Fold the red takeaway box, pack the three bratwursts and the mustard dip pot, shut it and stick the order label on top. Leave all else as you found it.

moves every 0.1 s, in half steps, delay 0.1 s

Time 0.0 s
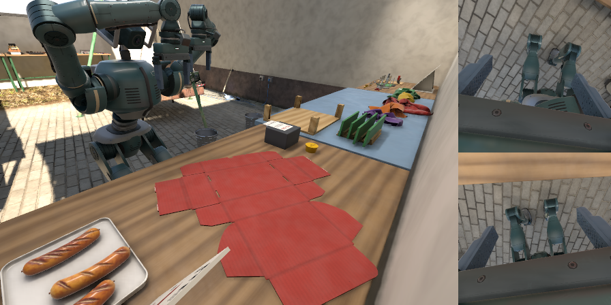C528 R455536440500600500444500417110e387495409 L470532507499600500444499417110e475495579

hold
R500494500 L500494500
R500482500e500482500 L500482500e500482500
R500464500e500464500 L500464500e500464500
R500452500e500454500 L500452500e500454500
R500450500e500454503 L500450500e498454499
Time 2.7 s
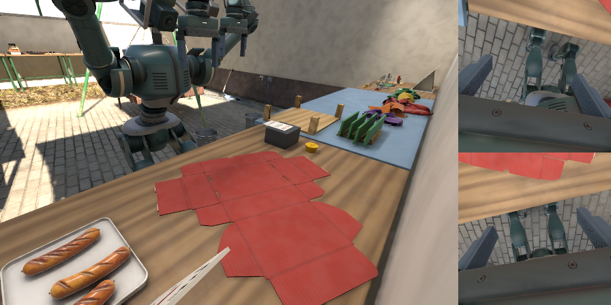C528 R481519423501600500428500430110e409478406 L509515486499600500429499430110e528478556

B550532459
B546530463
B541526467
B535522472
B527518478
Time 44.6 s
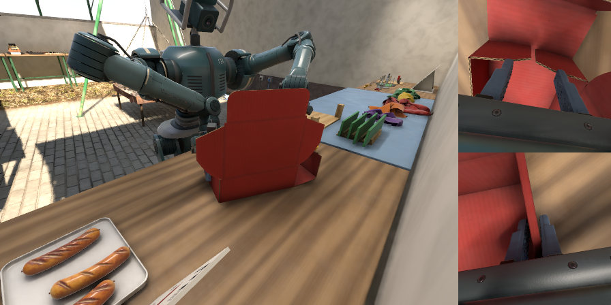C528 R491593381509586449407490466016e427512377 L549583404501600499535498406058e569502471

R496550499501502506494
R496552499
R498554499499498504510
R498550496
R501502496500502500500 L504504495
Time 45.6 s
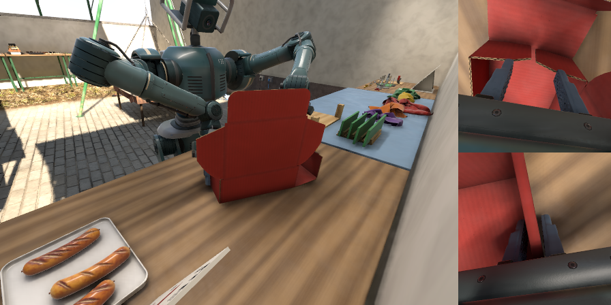C528 R491596381507588453406490466018e427514377 L550583403500600499535499406058e569503471

R503498502497500488516
R506494505496500478500
R504494505497498480500
hold
hold
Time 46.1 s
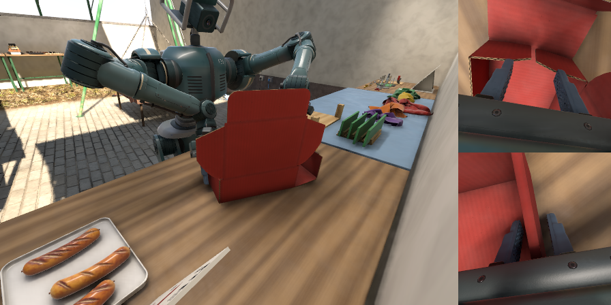C528 R492595381517586452406500466034e423515377 L550583403500600499535499406058e569502471

R501500498
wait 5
R498502499
hold
hold
hold
R500506500500500500484 L501510506
R500510500500500500466 L499514509502502501500
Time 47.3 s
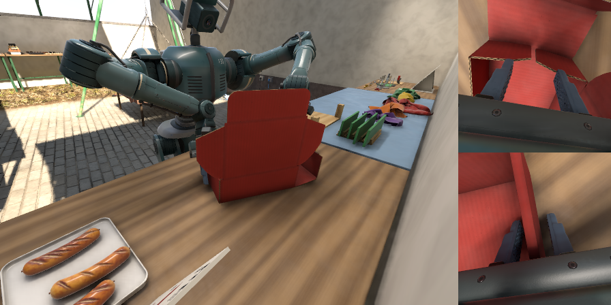C528 R492595381517586452406500466034e423515376 L550583403500600499535499406058e569502471

L488516506
L476510502504500501540
L476486505503500500540
R499508502 L492460514500500500540
R491508513 L507448535499500502540
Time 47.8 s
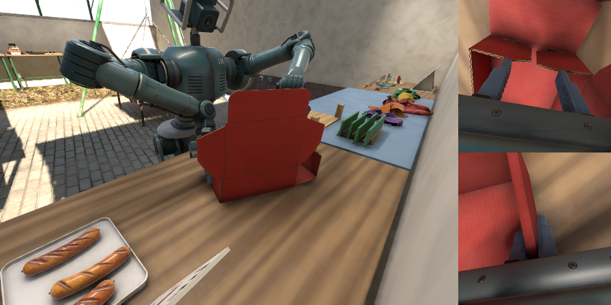C528 R492596381517586452406500466009e423515376 L547582404501600500534500406067e568502470

R480508528 L512456558500500500534
R473508534 L514464569
R474508533 L513468567500508500500e524468562
R482508521 L509480541500544500500e521490540
L504492515500584500500e517512515
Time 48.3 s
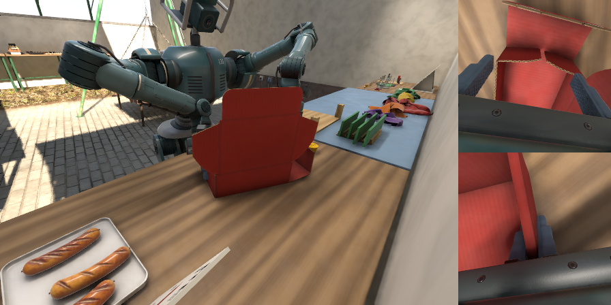C528 R488596387517586452406500466009e422515376 L549571418500600499533499405110e574493484

L500502500503604500500e514524501
L500500497501606498500
L501500498500606500500
L500500500500608500500e510520500
L500502500500608500500
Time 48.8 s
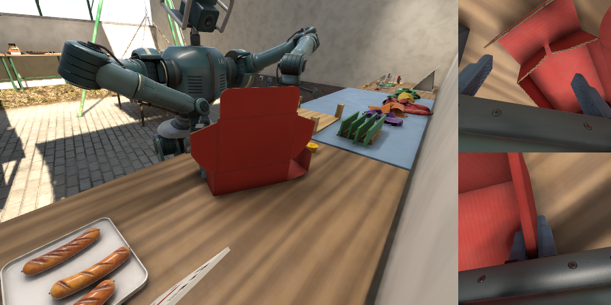C528 R487596388517586452406500466009e422515376 L549570420500600499449500414110e578498486

L501502498499600502500
L509502494491562509500
L514504491483522517500
L515506489480502525500e530526544
L517506487480498528500
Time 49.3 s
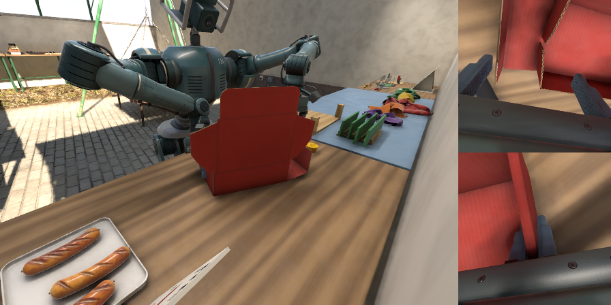C528 R487596388518586453406500466009e421515376 L551571419493600494407491465110e583505490

L517506487480496528500
L517508487478496526500
L517512490478496526500
L517518490481498526500
L519542491485498521500
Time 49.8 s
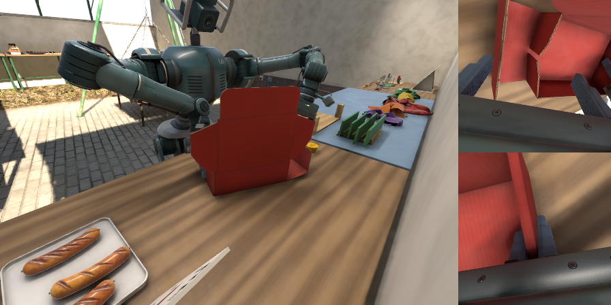C528 R487596388517586453406500466009e421515376 L555573416469592475413462468110e590514501

L516560495489498515500
L511546498494498508500
hold
hold
hold
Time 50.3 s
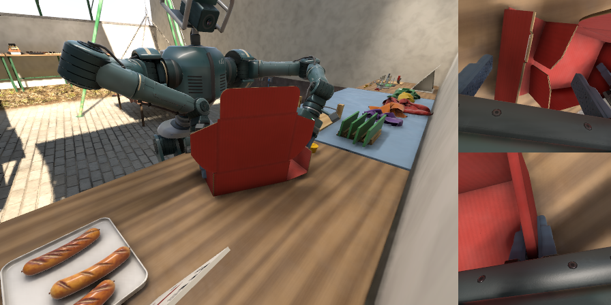C528 R487596388517586453406500466009e421515376 L558583415459585467419450470110e592524506

L483538493e498508486
L466566485e496516475
L461540486498500499500
L465488487494496498500
R498508499497500500500 L461468486489494495500
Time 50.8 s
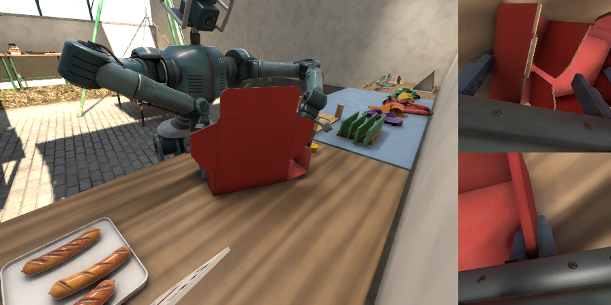C528 R487596388517586453406500466009e422515376 L553591413460585467419450470110e592526502

R500508500 L455470484485492494500
L457472484482488494500
L465472487480488498500
L474468491478490506500e501486518
L482464494478490516500
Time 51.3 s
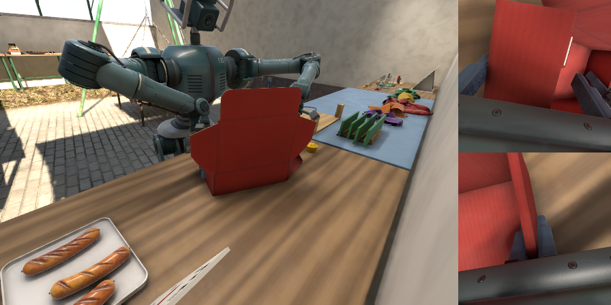C528 R487596388517586452406500466009e422515376 L544583409468582452418451470110e591520501

L485466494476490522500
L485474494479492522460
L492492497487494515460
L501504498494496505460
L506512502498498499463
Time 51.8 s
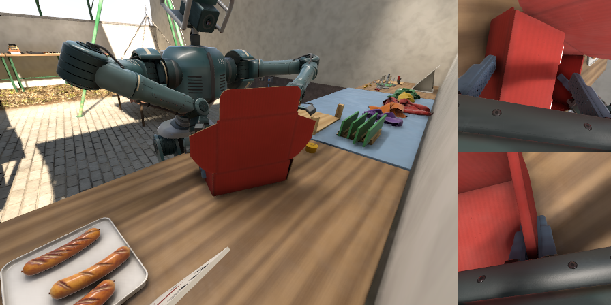C528 R487596388518586453406500466009e421516376 L540576408461566436429434474097e592522508

L508514503498498496500
L509514504
L508514503500498497482
L503516500504498488500
L497516498508500479500
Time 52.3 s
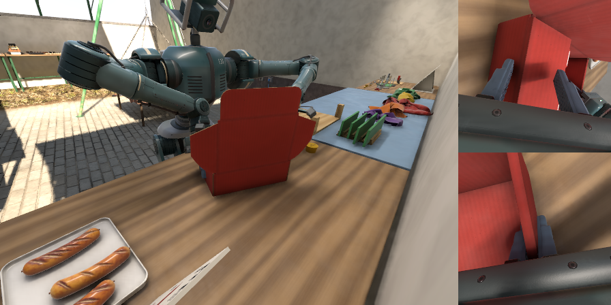C528 R487596388517586452406500466009e421515376 L542579409464566434429435474053e593523510

L497516498510500473500
L497518498510500473500
L497518498510500473500e486478458
L497516498511500471489e485474457
L500518500512498467500e481476451
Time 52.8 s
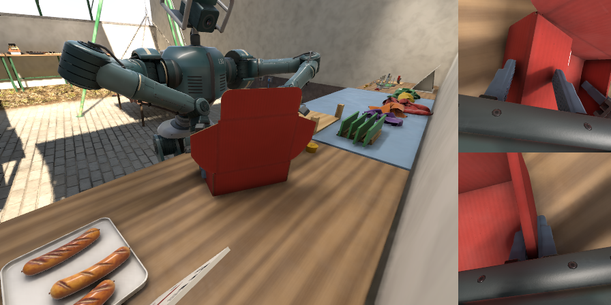C528 R487596389517586452406500466009e422515376 L541583409480577439416455470052e591518501

L502522501513498465500e477480446
L500526500513500465497e472484440
L502528501515500466490e471484442
L506532502512500469490
L504536501510502475500
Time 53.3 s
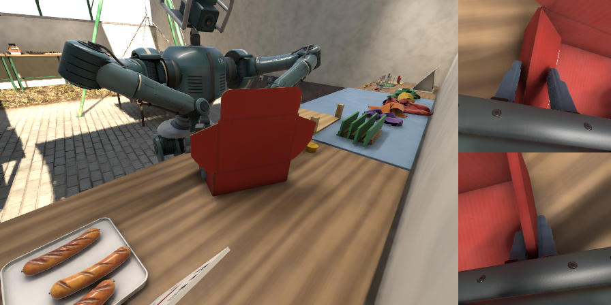C528 R487596389517586452406500466009e422515376 L543588409508586449407488465033e584512488

L504528501507500487500
L502512501504500495500
hold
hold
L512508504504500495489
